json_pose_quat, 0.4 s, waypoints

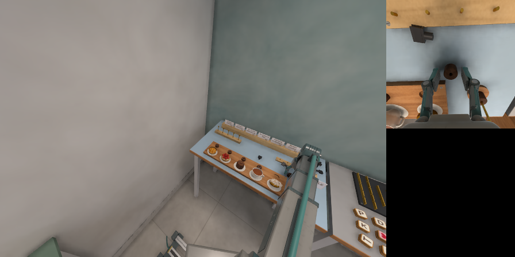R 601 -401 25, 0 0 -100, -51 -86 0, 47. Base. Camera 40 181 795, 78 10 -62, 13 -99 0
{"arm": {"position": [0.601, -0.401, 0.025], "rotation": [0.001, 0.965, -0.262, 0.001], "gripper": 0.047}, "base": [0.000, 0.000, 0.000]}

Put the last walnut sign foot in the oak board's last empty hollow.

{"arm": {"gripper": 0.022}}
